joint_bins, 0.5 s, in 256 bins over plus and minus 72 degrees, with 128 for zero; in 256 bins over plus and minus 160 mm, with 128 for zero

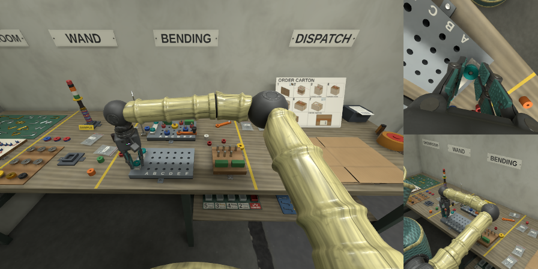R joints 101 -5 87 93 -79 -85 -114, 551 343 842, 0 0 -100, -52 85 0, 27. Torso joints 459. Base. Head 7 37. Camera 137 10 1322, 79 10 -60, 12 -99 0

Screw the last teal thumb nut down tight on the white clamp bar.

134 127 123 128 133 134 224 46 127 128 128 128 128 128
